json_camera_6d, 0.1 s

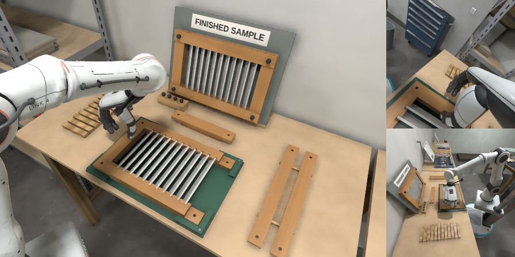R -246 8 902, 0 72 69, -87 -34 36, 53, tips 21 29 176, 34 104 178, 9 104 178, -14 57 93, -30 56 85. Base. Camera 736, 0 -70 -71
{"arm": {"position": [-0.246, 0.008, 0.902], "rotation": [-0.498, 0.600, -0.626, -0.867, -0.342, 0.362], "gripper": 0.053, "thumb": [0.021, 0.029, 0.176], "index": [0.034, 0.104, 0.178], "middle": [0.009, 0.104, 0.178], "ring": [-0.014, 0.057, 0.093], "little": [-0.030, 0.056, 0.085]}, "base": [0.000, 0.000, 0.000]}

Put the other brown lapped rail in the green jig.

{"arm": {"position": [-0.246, 0.008, 0.903], "rotation": [-0.498, 0.600, -0.626, -0.867, -0.342, 0.362], "gripper": 0.053, "thumb": [0.021, 0.029, 0.176], "index": [0.034, 0.104, 0.178], "middle": [0.009, 0.104, 0.178], "ring": [-0.014, 0.058, 0.093], "little": [-0.030, 0.056, 0.085]}, "base": [0.001, -0.007, 0.000]}
